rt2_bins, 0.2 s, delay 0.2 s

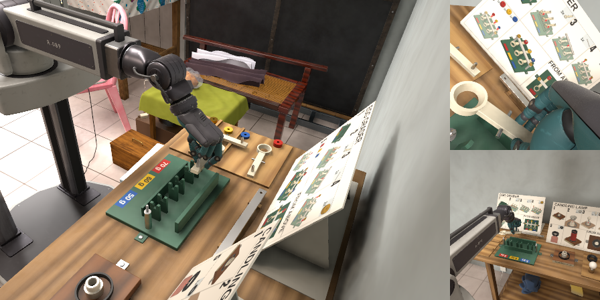R 656 54 115, 1 -13 -99, 98 19 -2, 15, tips 15 32 122, 24 62 123, 6 62 123, -8 28 65, -17 30 57. Base. Camera 1022 -488 658, -39 69 -61, 83 55 9

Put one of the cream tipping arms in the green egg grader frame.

0 129 107 128 123 138 189 253 128 128 128 128 128 128 128 128 128 128 128 128 128 128 128 128 128 128
